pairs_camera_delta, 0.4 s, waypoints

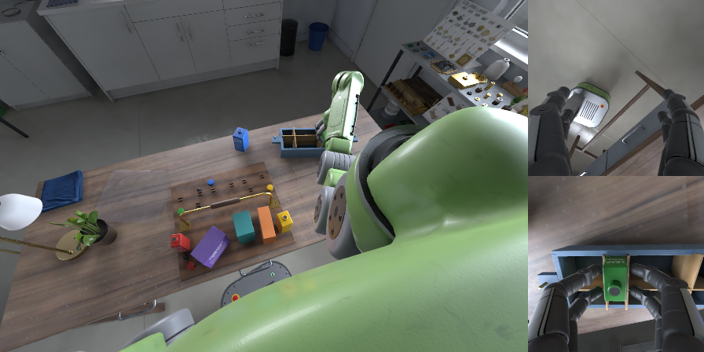R 276 -172 873, 2 50 87, -100 4 0, 40, tips 19 -28 147, 18 28 146, -18 28 146, -18 -28 146. L -533 616 392, 0 50 87, -84 -48 27, 126, tips 18 74 147, 18 -74 147, -18 -74 147, -18 74 147. Base. Head -30 60. Camera 772, 0 -50 -87

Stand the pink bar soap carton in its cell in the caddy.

R: position x=+10 y=-11 z=-40 rotation rx=+0.1 ry=+0.0 rz=+0.4 grip=+18 thumb thumb_x=+0 thumb_y=-9 thumb_z=+0 index index_x=+0 index_y=+9 index_z=+0 middle middle_x=+0 middle_y=+10 middle_z=+0 ring ring_x=+0 ring_y=-9 ring_z=+0 | L: position x=+0 y=+0 z=+0 rotation rx=+0.0 ry=+0.1 rz=+0.0 | base forward=+0 left=+0 turn_left=+0.0 | head pan=+0.2 tilt=-0.4
